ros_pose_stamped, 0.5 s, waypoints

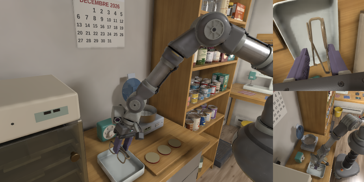R 457 441 999, 18 22 -96, 1 97 23, 40. Camera 11 742 1439, 72 -62 -32, -64 -76 2
pose: {position: {x: 0.4568, y: 0.4406, z: 0.9995}, orientation: {x: 0.017, y: 0.990, z: 0.113, w: 0.087}}
gripper: {position: 0.0401}

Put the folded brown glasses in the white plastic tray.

pose: {position: {x: 0.4565, y: 0.4405, z: 0.9845}, orientation: {x: 0.021, y: 0.990, z: 0.110, w: 0.086}}
gripper: {position: 0.0352}
